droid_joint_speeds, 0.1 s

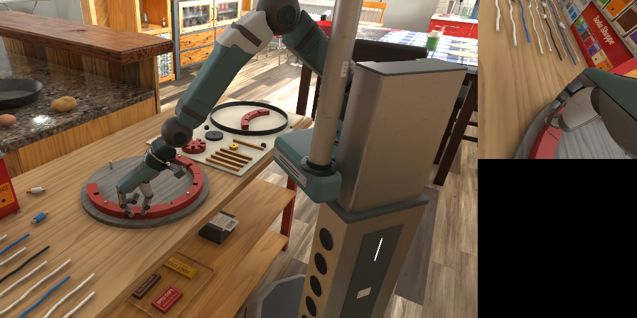R joints -86 41 104 -2 1, 83 600 51, -1 0 -100, 7 100 0, 5, tips 15 32 124, 16 61 125, 6 44 74. Torso joints 635. Base. Camera -662 643 617, 80 -34 -49, -37 -93 5

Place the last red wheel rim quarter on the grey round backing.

[0.07, -0.32, 0.16, 0.14, -0.04, 0.83, 0.001, -0.074, 0.000, -0.005, 0.073, 0.000, 0.000, 0.000, 0.000, 0.000, 0.000, 0.000, 0.00]
